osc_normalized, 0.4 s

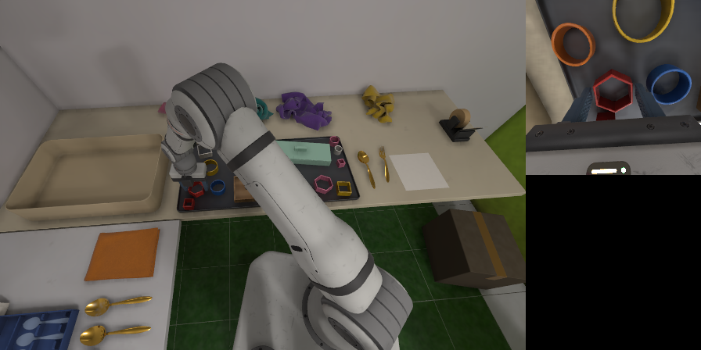R 380 479 829, 0 0 -100, 18 -98 0, 63. Camera -7 163 1559, 55 10 -83, 18 -98 0

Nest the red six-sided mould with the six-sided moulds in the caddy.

[0.001, 0.001, -0.003, 0.000, 0.000, 0.000, 0.24]
